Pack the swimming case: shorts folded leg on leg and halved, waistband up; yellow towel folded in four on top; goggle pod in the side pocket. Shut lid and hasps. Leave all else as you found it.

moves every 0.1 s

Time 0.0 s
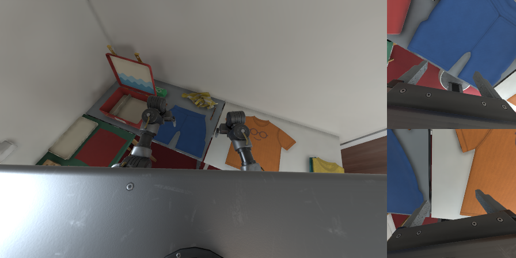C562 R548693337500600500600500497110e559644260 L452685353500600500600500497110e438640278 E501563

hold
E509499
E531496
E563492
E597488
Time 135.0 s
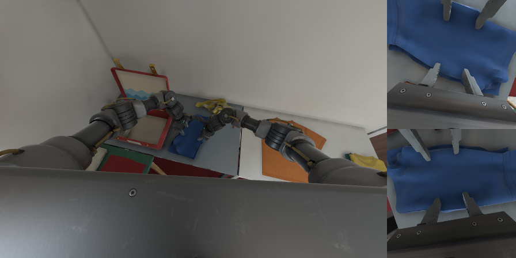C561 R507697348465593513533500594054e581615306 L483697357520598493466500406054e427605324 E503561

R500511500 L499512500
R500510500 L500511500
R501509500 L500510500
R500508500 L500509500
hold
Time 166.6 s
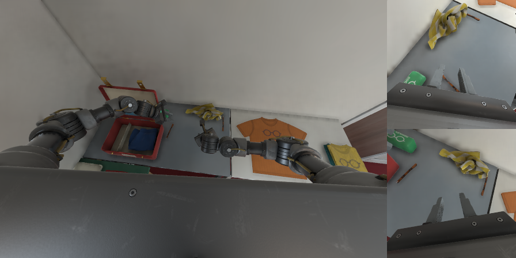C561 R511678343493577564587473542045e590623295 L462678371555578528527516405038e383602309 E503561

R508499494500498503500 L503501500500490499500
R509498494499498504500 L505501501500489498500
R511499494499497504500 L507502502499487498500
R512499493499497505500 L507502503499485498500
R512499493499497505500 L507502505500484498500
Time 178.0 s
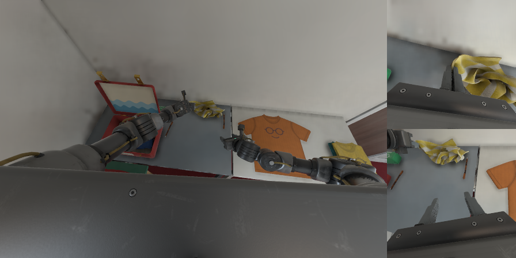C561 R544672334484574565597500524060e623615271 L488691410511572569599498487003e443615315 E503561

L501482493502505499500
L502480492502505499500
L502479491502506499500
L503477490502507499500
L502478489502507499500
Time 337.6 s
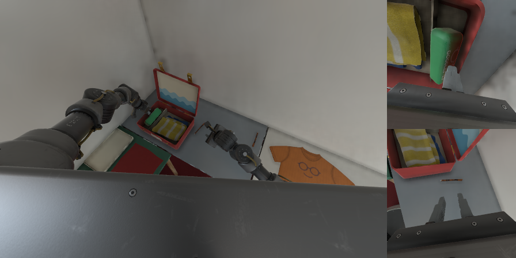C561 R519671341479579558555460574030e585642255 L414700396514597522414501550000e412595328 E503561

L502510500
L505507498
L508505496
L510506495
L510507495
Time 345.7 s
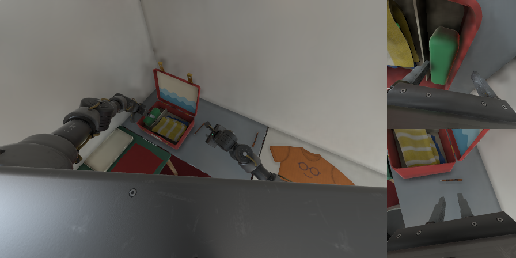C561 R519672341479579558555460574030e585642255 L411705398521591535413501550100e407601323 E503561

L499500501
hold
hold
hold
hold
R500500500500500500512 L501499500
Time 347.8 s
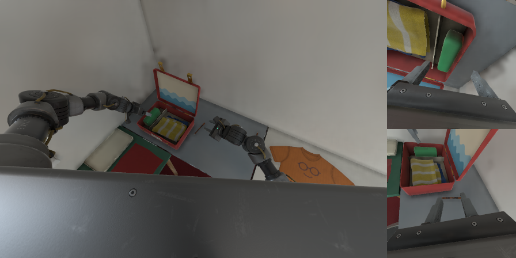C561 R517666352451561562555466576042e586642255 L410689389523589540408507538100e380586318 E503561

R501492518499498508500 L497491480498486491500
R501492519499498508500 L497490478498485491500
R502491521500498508500 L497491475498485491500
R501490521500497508500 L497491475498485491500
R501491521499497508500 L497493474498485491500
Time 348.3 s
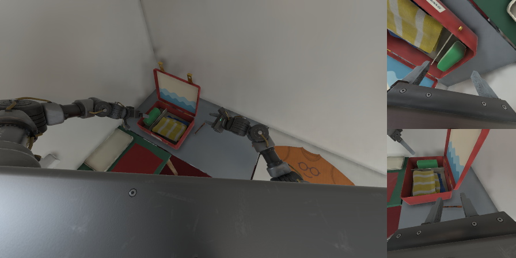C561 R518662362441554559556474579042e588639264 L408685378526586543403523513100e367584308 E503561

R501490521499497509500 L497493475499485491500
R501491521499498509500 L496495474498485491500
R500491520499498508500 L496496475498485491500
R500490519498498508500 L496498476497484490500
R500489518496498508500 L496498477497484488500
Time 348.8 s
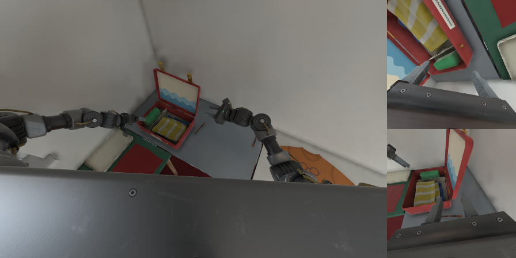C561 R518657372431546556556485582042e588635275 L406683366528584547408538486100e358583296 E503561

R499490518494498508500 L495498478497484488500
R499491517494498508500 L495498478497484488500
R499491517494498507500 L495499479496484489500
R499491516495499507500 L495499480496485489500
R498490516495499507500 L496499480497486489500
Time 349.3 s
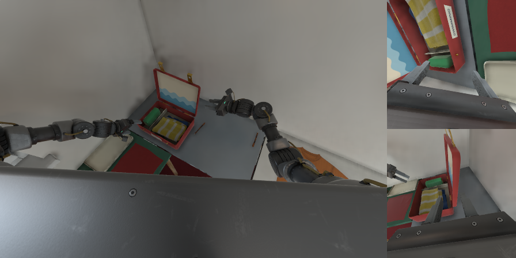C561 R517652380424542549554500584042e587630286 L403682355531581550425553461100e352583286 E503561

R498492515495499507500 L496499480497486490500
R498491514495498506500 L496499481497487490500
R499492513495498506500 L496499483497488491500
R499492512496499505500 L496500483498488491500
R499493512496499505500 L496500484498489492500
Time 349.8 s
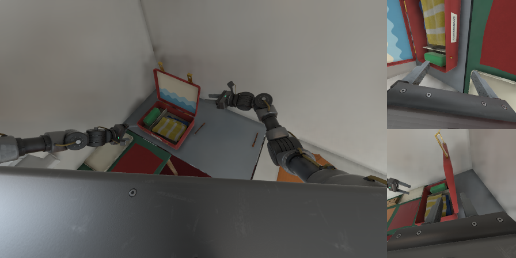C561 R517648387419537544552512585042e585624295 L401682346532578553445561443100e348582278 E503561

R498494511496499505500 L496500485498490493500
R498494510496499505500 L496499487498491493500
R498494509497499504500 L497500488498491493500
R499494508498499503500 L497500489498492494500
L498500493
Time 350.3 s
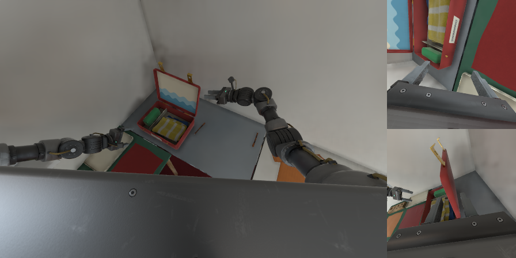C561 R516646391415534541549520585042e583619302 L400682340532577556461564434100e346581273 E503561

R500498502499500501500
R500500500
hold
hold
hold
R495500500501500500494
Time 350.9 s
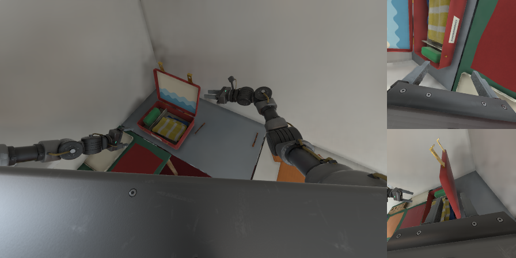C561 R516645392415533541549521585042e583618303 L399682340532576556461564434100e345581273 E503561

R490500500501500499500
R484501501502500499500
R482501503502500499500
R480503505502500499500
R479503508
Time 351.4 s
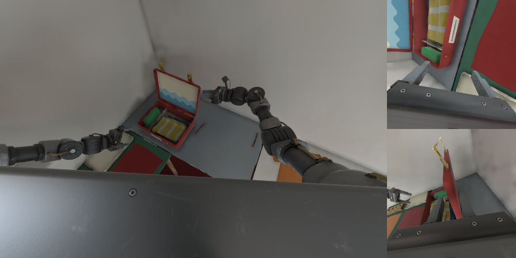C561 R507646393415533542549518585036e578618304 L399682340532576556461564434100e345581273 E503561

R480506509
R481506510
R483507509
R485507507
R492505504
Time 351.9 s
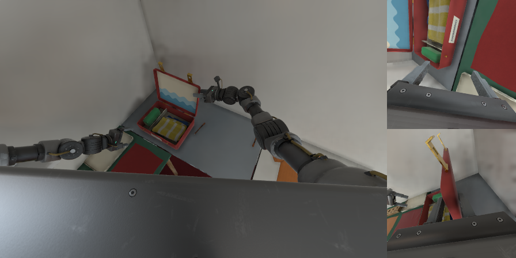C561 R499650397415533541549518585036e571615309 L399682340532576556461564434100e346581273 E503561

hold
L501499499
hold
hold
R498499497502500499500
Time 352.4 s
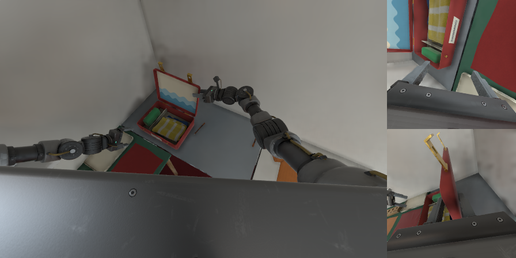C561 R498650398415533542549517585036e570614310 L400682340532576556461564434100e345581273 E503561

R496498493504500498500
R494497489506499498500
R493497486508499498500
R492497484509499498500
R491497483510498498500
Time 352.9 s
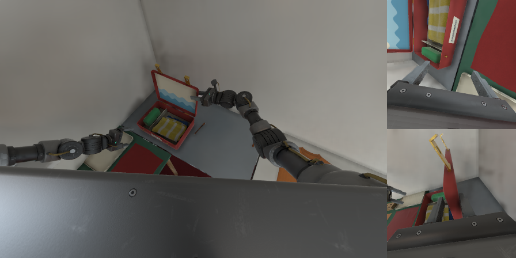C561 R495648392416532545549505587036e571621303 L399682340532576556461564434100e345581273 E503561

R490498483510498497500 L500500500
R490499483510498497500
R490500483510498497500
R491500484510498497500
R491501484509498497500
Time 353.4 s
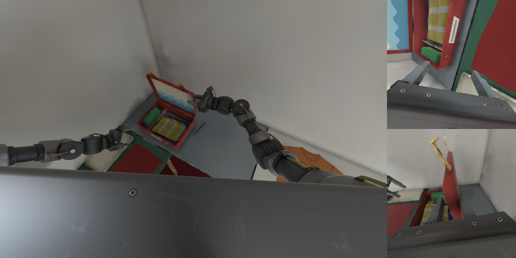C561 R490648384416528547545487588036e571628294 L400682340532576556461564434100e345581273 E503561

R492502485508498497500
R493501488507499498500
R495501491506499498500
R497501494
hold
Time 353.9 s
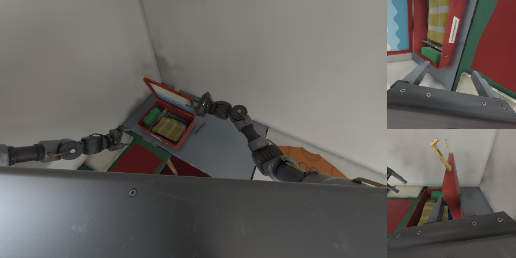C561 R488649379417527548543478587036e572632289 L400682340532576556461564434100e346581273 E503561

hold
hold
R498500497502499499500
R495501492505499498500
R494503488507499498500
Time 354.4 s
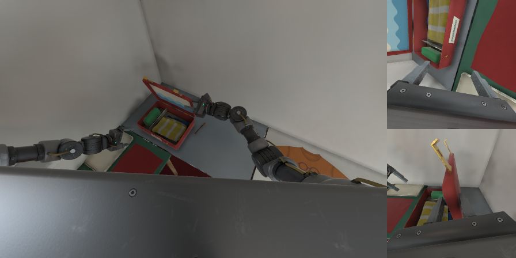C561 R486649377416526548542473587036e572632288 L400682340532576556461564434100e345581273 E503561

R493504487508498498500e496509487
R492505485508498497500e496508487
R491505485509498496500
R491507484510498496500
R491508483511497496500
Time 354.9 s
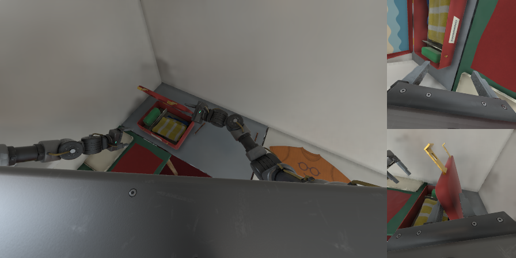C561 R482652370416524549537458583036e571636281 L400682340532576556461564434100e346581273 E503561

R490509482511497496500
R490511481511497495500
R490512481511497495500
R490513482512496494500
R490515482512496494500
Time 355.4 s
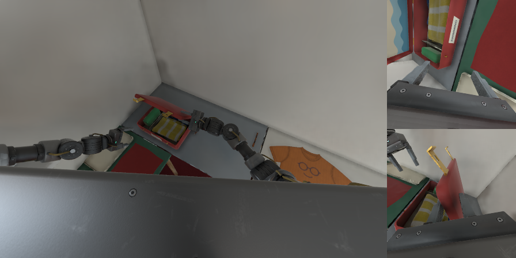C561 R477658361415522549527439575036e570639275 L400682340532576556461564434100e346581273 E503561

R490515483512496494500
R491516483512497494500
R491517483512497494500
R492518485512497494500
R492518486511496494500
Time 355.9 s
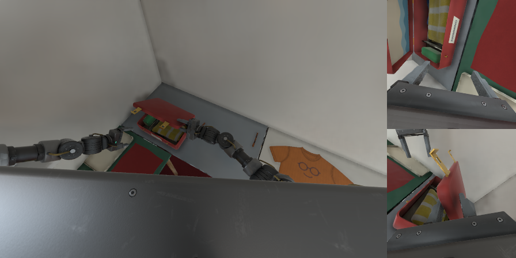C561 R473666353415521548516423561036e570641270 L400682340532576556461564434100e346581273 E503561

R493518487510496494500
R494517489510497494500
R495517490509497494500
R495516491509497495500
R496515492508498495500
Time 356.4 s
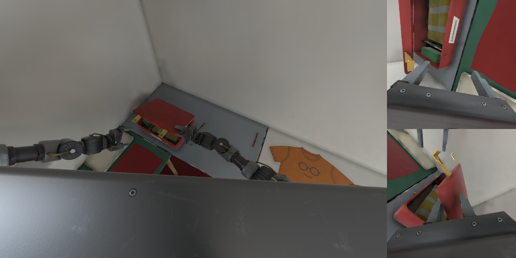C561 R469675347414521547505413548036e569641269 L400682340532576556461564434100e345581273 E503561

R497514494507498496500
R497512495506498496500
R498510496505498496500
R499506497
R500503499501500499500
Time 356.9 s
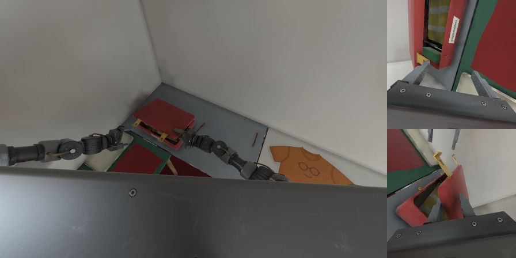C561 R468680345414523547498409541036e567641269 L400682340532576556461564434100e345581273 E503561

hold
hold
hold
R500501499501500500500
R500502499501499499500
R499504498502499499500
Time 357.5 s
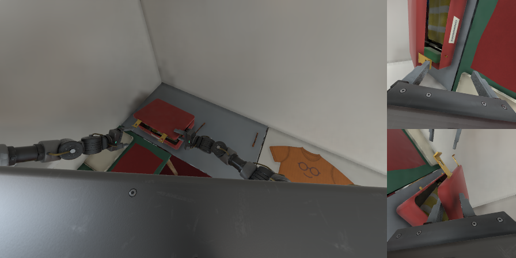C561 R468681345414523546497408540036e567641269 L400682340532576556461564434100e345581273 E503561

R499504499502499499500
R499505498502499498500
R499505498503499498500
R499506498503499498500
R499506498503500498500
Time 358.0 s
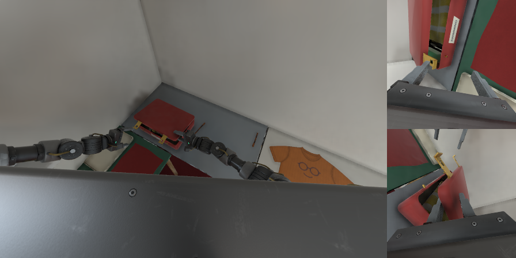C561 R468684344414523546494407536036e566641269 L400682340532576556461564434100e346581273 E503561

R499506498503499498500
R500507497503499498500
R500507497504499497500
R500508497504499497500
R500508497503499497500
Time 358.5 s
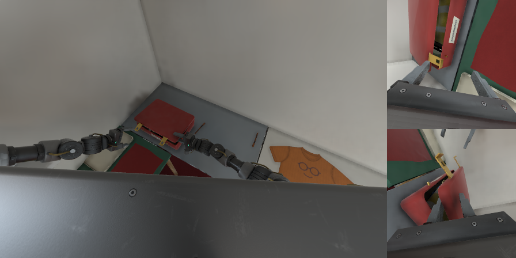C561 R467687343415524546489405530036e566641269 L400682340532576556461564434100e345581273 E503561

R501507497503499498500
R502507497504499498500
R503508496504499497500
R504507496503499497500
R505505496503499498500
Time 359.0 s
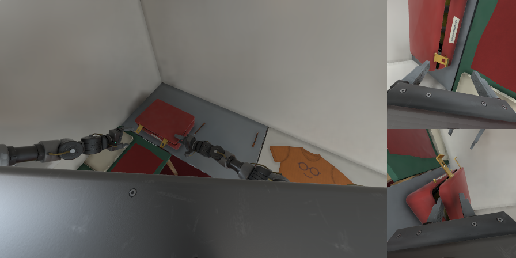C561 R468691341415525546485404524036e566641269 L400682340532576556461564434100e346581273 E503561

R507502496502499498500
R509499495
R511499493
R512499493500500500500
R511499494
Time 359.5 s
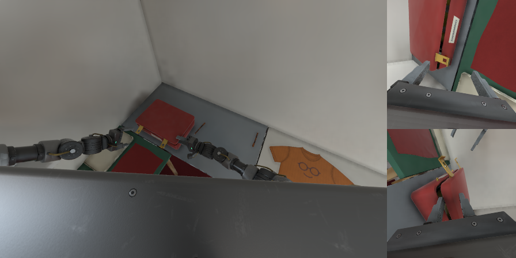C561 R472691339415525546483404522036e570642267 L400682340532576556461564434100e346581273 E503561

R510498495
R508497496
R506497497
R504498498
hold
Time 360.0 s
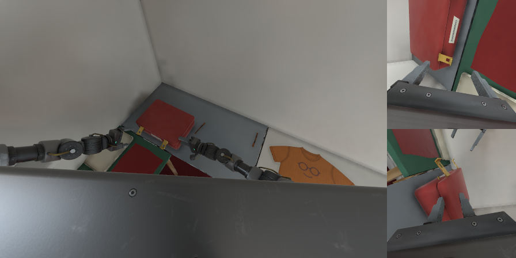C561 R476690337415526546483404522036e574642265 L400682340532576556461564434100e346581273 E503561

R500500500
hold
hold
R501497501501500497464 L500501501499499500460
R502494502501500495500 L501502502499500500460
R503491503501500493500 L501502503499500500460
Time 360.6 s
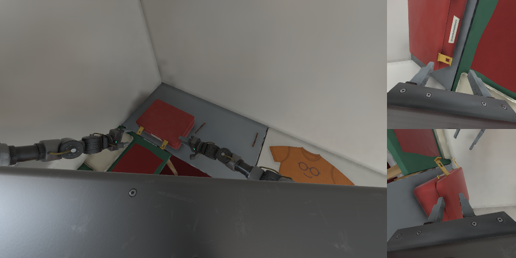C561 R476688338416529546479405521028e575642265 L400682340532577555461564433074e346581273 E503561

R503491504501499492500 L501502504500500501460
R503491505501499491500 L501503504499500501460
R503492506501499491500 L501504504499500501460
R501493507499499492500 L501504505499500500462
R499494510498500492500 L501504505499500500500
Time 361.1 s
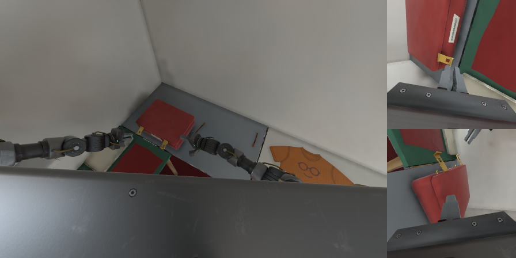C561 R477684341421541545465409521000e578640269 L400684342532578554461563432002e347583275 E503561

R496495514496500492500 L502504505499500501500
R492494517496500493500 L502504505499500501500
R488494521496500493500 L501504506499500501500
R486495522496500492500 L501504506498500501500
R484496523495500492500 L502505506
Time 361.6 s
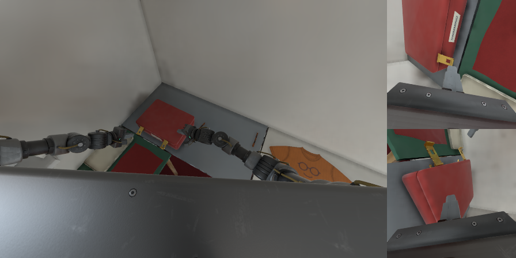C561 R472682350427553542454415526000e573637279 L401686345530580552460560431000e348584278 E503561

R484497523495500492500 L502505505499500501500
R484497523496500492500 L502505505499500501500
R484498523496500492500 L502505505
R485500521496500494500 L502505505499500500500e504502509
R487502519497500495500 L501505504499500501500
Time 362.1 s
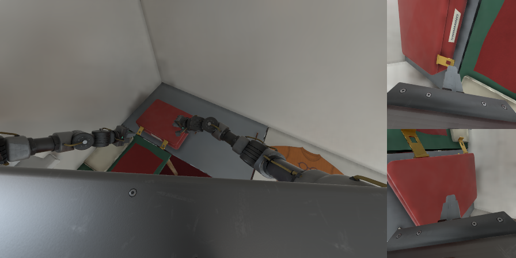C561 R464681361434565538444424532000e560629293 L402688348530581551459559430000e350586281 E503561

R488505518498500496500 L501505504499500501500
R488507517498500496500 L502505504
R489509516498500497500 L502505503
R490509514498500497500 L501504503499500500500
R491509513499500497500 L500504502
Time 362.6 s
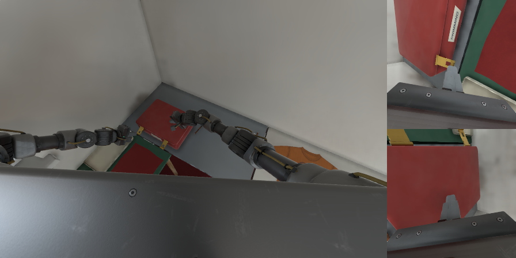C561 R459685369437570535440428535000e547622301 L402691349529582550459558429000e352588283 E503561

R493507510 L501503502
R496504507500501499500 L501502501
hold
hold
hold
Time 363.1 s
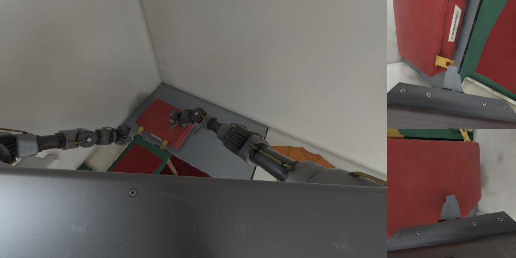C561 R457687372439571536439429535000e541618303 L402692350529582549459557429000e353588284 E503561

hold
hold
R500501500 L501504501
R500502500 L502507502
R500502500 L502510503
R500502500 L502510503
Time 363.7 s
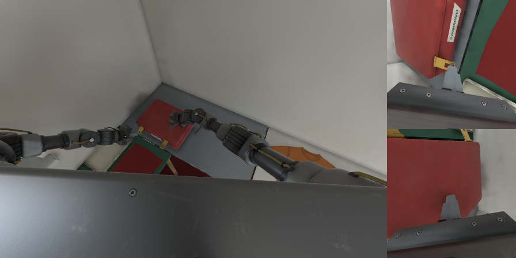C561 R457687372439570536439429535000e541618303 L403694351529582549459557429000e354590285 E503561

R500503500 L501511503501500500500
R500503500 L502510502502500499500
R500503500 L502510503504500498500
R500504500 L502509503504500498500
R500504500 L502510503505500497500
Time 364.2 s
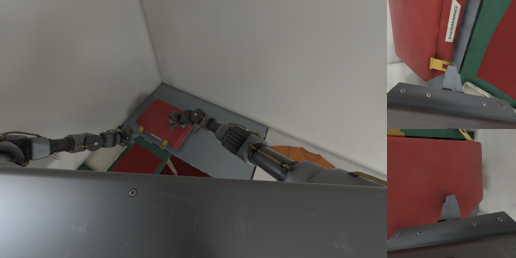C561 R457689372439570536439429535000e539618303 L404699352531579553460562432000e356595285 E503561

R500504501 L502509503505500497500
R501504500 L503510504505500497500
R501504500 L503509504504500497500
R500504500 L503509505504500497500
R500504500 L503508505505500497500
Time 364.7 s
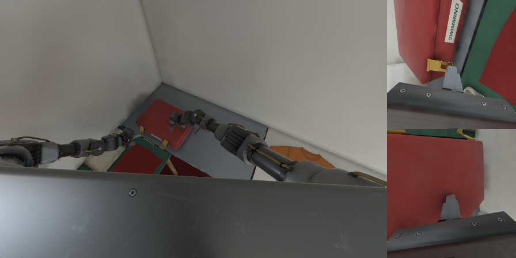C561 R457690372439570536439429535000e538617304 L404703354535572560464569438000e359600284 E503561

R500506500 L504508506505500498500
R500507500 L504508506504500498500
R500508500 L504507506503500498500
R500509500 L503507506503500498500
R499509500 L503506505502500498500
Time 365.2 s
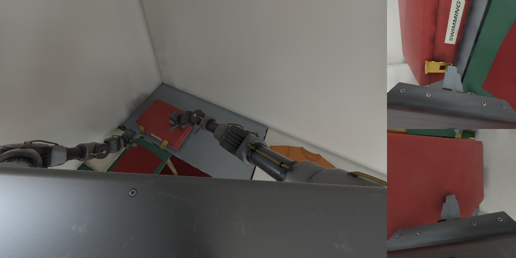C560 R456691373438570536440428535000e537617304 L406706357537566565466575443000e362606284 E503561

L502505505502500498500
R499509500
hold
hold
L501504504500500499500
L502505505501500499500
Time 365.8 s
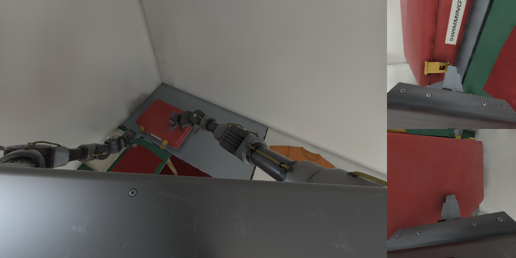C560 R456691373438570536440428535000e537617304 L406706358538565566467576444000e363607284 E503561

L503505507502500499500
L503505507
L503505507501500499500
L503505507501500499500
L502504506
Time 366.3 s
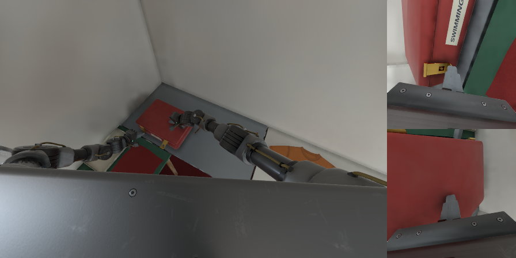C560 R456691373438570536440428535000e537617304 L407707360539562568469579447000e366610284 E503561

R500509500 L501503505500500499500
hold
L500502503
hold
L501502503
L501503505
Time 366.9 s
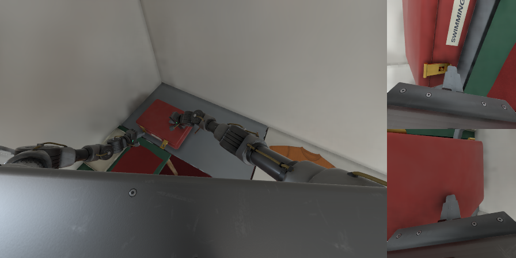C560 R457691373438569536440428535000e537617304 L408708360540561568469579447000e367611284 E503561

L502504506
L503504507
hold
L502503506
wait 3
L500500500499500500500
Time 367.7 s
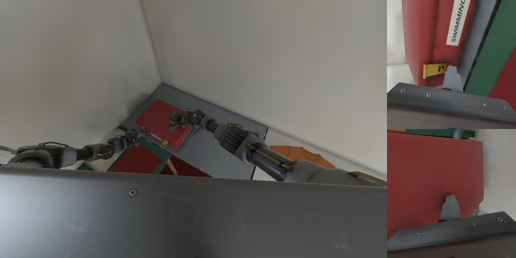C560 R457691373438569537440428535000e537617305 L408708361540562568469579447000e367611285 E503561

L497496494498500501500
L494493488497500502500
L493491484496500502500
R499509500 L496489483496500502500
L500487485495500502500
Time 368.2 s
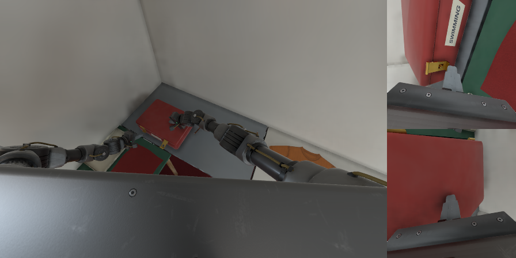C560 R456691373438569536440428535000e537617304 L406704354538566565467575443000e361605282 E503561

L507485485495500502500
L514485483495500503500e488482500
L520485481494500503500
L523485482494500503500
L525488482495500502500
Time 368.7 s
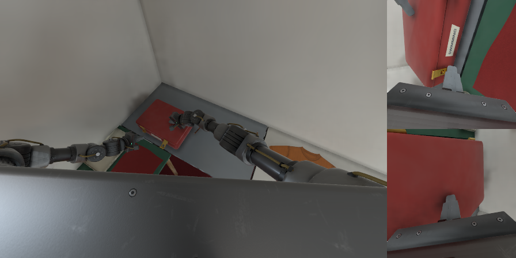C560 R456691373438570536440428535000e537617304 L413696345534573559463568437000e355597281 E503561

R499509500 L526490481495500502500
L527492481495501502500
L528492482496501502500
R499509500 L529495483496500502500
R500509500 L530497484496500501500
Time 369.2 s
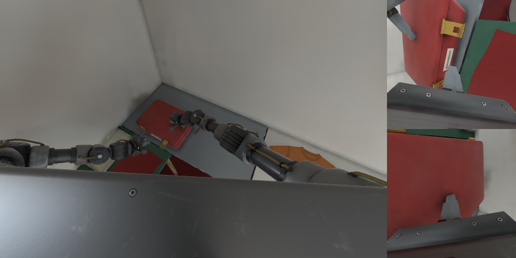C560 R456691373438570536440428535000e537617304 L427691335531578554461562432000e356598282 E503561

L529499486497500501500
L527501487498500501500
L525502488498500501500
L523503490498500501500e512511507
L520504492498500501500
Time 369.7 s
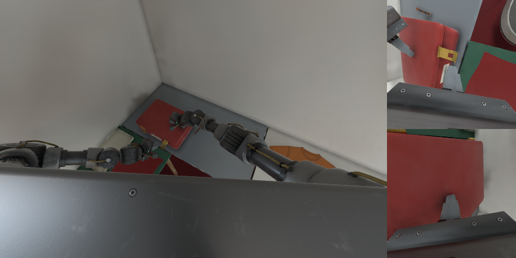C560 R456691373438569536440428535000e537617304 L441690328529581551459559430000e361604284 E503561

L517504494
L510504497
hold
hold
hold
hold
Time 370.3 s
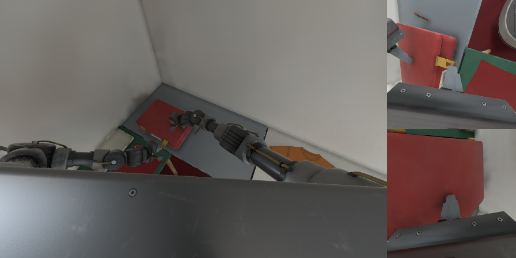C560 R456691372438569536440428535000e537617304 L446692325529582550459558429000e364607285 E503561

hold
L499501503
L498501504
hold
hold
L499502502499500500500
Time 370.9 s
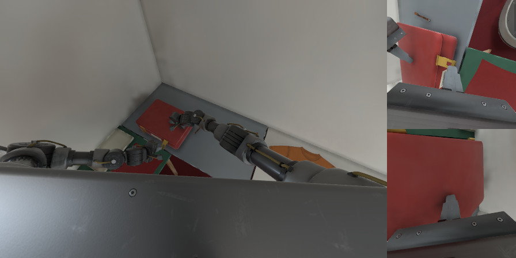C560 R456691372438569536440428535000e537617304 L445692326529582550459558429000e364607285 E503561

hold
hold
L500504503
L501508504
L501511504
